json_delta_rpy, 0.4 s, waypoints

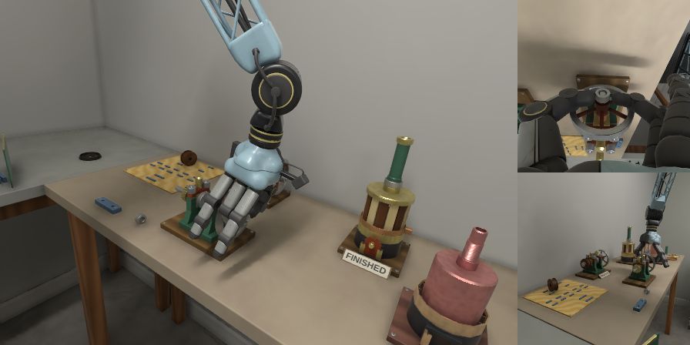R 557 -246 939, 3 17 -99, -98 20 0, 25, tips 0 -26 158, 30 107 170, 0 23 160, -30 108 170. Base. Camera 68 -464 1253, 87 35 -36, 40 -91 9

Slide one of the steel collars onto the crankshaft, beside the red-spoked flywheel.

{"arm": {"position": {"x": -3.4, "y": -17.6, "z": -4.9}, "grip": 0.10, "thumb": {"thumb_x": 0.0, "thumb_y": 5.7, "thumb_z": 0.0}, "index": {"index_x": 0.0, "index_y": 17.5, "index_z": -13.1}, "middle": {"middle_x": 0.0, "middle_y": -4.8, "middle_z": -0.1}, "ring": {"ring_x": 0.0, "ring_y": 16.2, "ring_z": -13.2}}, "base": {"forward": 0.1, "left": 0.0, "turn_left": 0.0}}
